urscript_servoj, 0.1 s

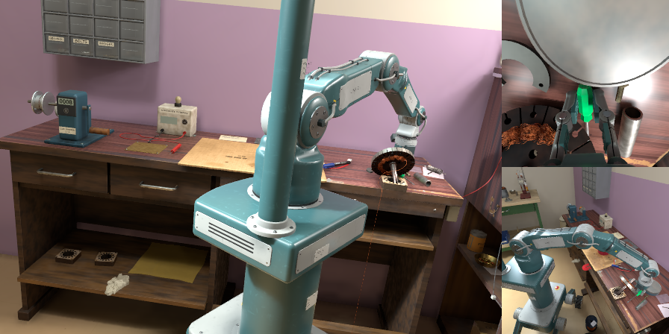R joints 90 70 50 1 60 132, 20 -684 12, 1 0 -100, -67 -74 -1, 14. Base. Camera -470 740 435, 60 -74 -31, -76 -65 9
servoj([1.5731, 1.2172, 0.8743, 0.0094, 1.0492, 2.3033])
rq_move(203)
set_base([0.000, 0.000, 0.0000])

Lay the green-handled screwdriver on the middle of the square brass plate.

servoj([1.5790, 1.2153, 0.8653, 0.0117, 1.0535, 2.2178])
rq_move(254)
